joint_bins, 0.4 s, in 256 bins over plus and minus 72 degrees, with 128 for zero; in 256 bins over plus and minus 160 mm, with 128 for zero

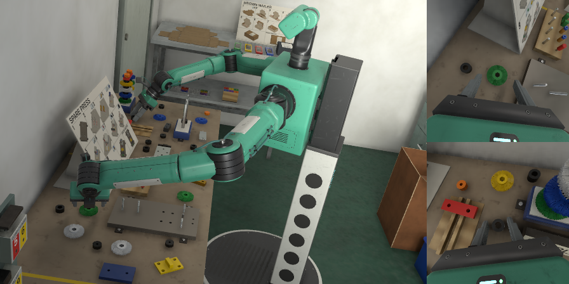R joints 77 27 -93 85 -113 46 23, 719 -25 816, 42 40 -82, 68 -73 -1, 42. L joints 80 90 -98 72 -48 68 -88, 488 682 854, 31 -48 -82, -84 -54 1, 73. Torso joints 578. Base. Camera -196 1773 1771, 25 -85 -46, -92 -35 15

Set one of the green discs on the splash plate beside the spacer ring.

128 128 128 128 128 128 128 97 126 123 127 122 130 133 117 169 128 128 128 128
